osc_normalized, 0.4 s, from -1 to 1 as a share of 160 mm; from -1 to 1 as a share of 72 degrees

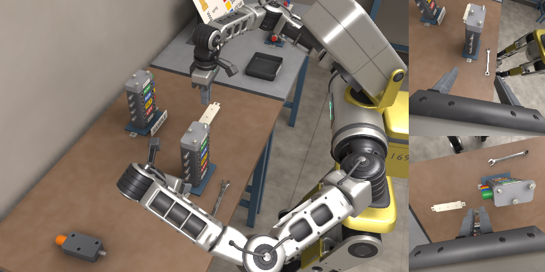R 462 -71 1105, 0 0 -100, 16 99 0, 12. L 489 244 1081, -14 -65 -75, -98 22 0, 79. Base. Camera 289 853 1856, 14 -71 -69, -98 -19 0

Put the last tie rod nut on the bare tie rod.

[-0.032, 0.302, -0.012, 0.004, 0.002, 0.597, 1.00, 0.000, 0.000, 0.000, 0.000, 0.000, 0.000, -0.43, 0.000, 0.000, 0.000]
